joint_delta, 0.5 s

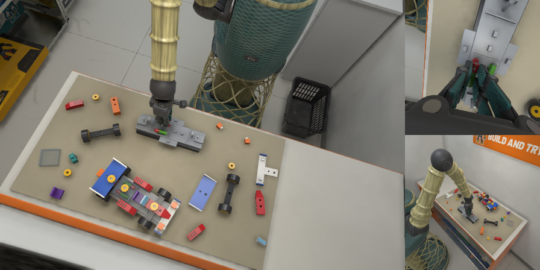R joints 155 9 -2 132 -19 -24 104, 541 -271 86, 0 0 -100, 100 -3 0, 13. Torso joints 603. Base. Camera 1020 -96 1083, -42 -1 -91, -26 96 11

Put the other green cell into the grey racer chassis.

R485497498500501517500487 B500500500
